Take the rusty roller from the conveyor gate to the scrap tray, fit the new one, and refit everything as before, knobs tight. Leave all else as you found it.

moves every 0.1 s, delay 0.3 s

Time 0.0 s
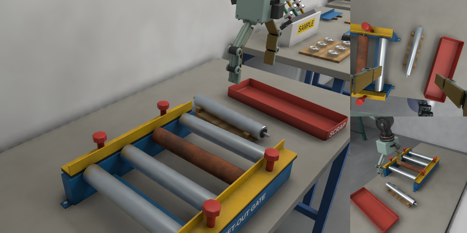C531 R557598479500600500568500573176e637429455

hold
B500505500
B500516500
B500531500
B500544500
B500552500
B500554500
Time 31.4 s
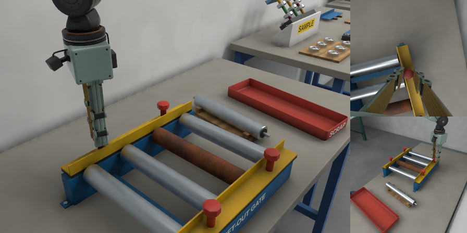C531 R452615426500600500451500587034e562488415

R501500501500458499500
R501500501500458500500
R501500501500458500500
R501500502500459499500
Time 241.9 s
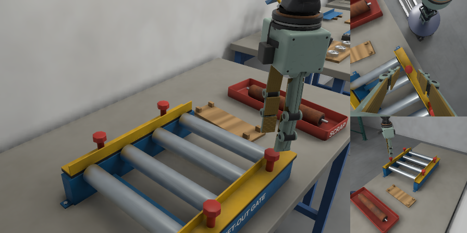C531 R557599407499600500517500401071e625418404

R500487500
R500496500
hold
hold
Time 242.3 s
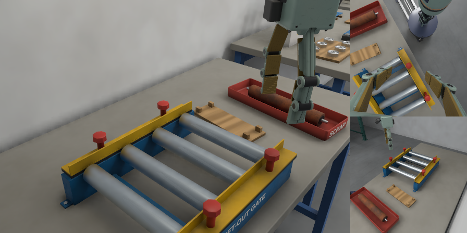C531 R557581407499600500516500401120e638411403

hold
hold
hold
hold
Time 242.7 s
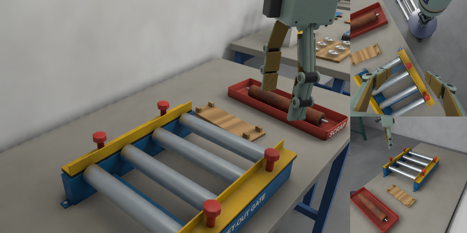C531 R557580407500600500517500401120e639411403

hold
hold
hold
hold
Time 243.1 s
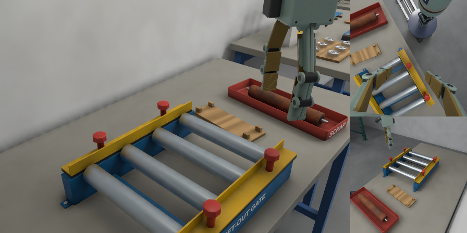C531 R557580407500600500517500401120e639411403

hold
hold
hold
hold
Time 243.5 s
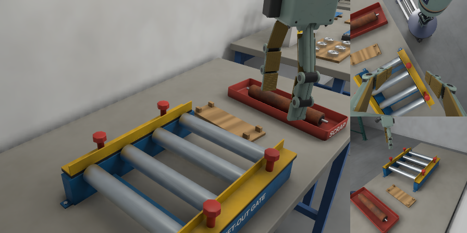C531 R557580407500600500517500401120e639411403

done
